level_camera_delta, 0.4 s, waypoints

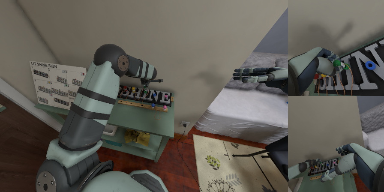R 304 172 252, -86 31 42, 50 26 83, 81, tips 13 -10 103, 18 89 104, 3 90 105, -11 90 102. L 13 480 545, 0 100 0, 22 0 -98, 10, tips 13 -28 104, 20 -50 105, 5 -50 105, -8 -36 47. Base. Camera 557, 0 72 69, 100 0 0

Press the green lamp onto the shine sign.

R500500500 L498505502501500501490t502481493i498509497m500509495r500500500 B500500500
